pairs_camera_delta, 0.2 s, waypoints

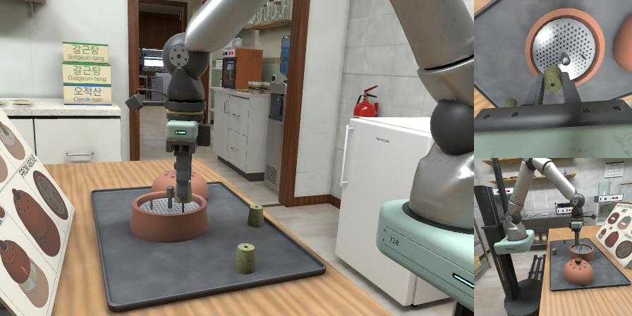R -94 51 699, -5 97 22, -1 -22 98, 27. Camera 298, 5 -97 -22

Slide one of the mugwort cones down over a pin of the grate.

position x=-1 y=+13 z=+3 grip=-2
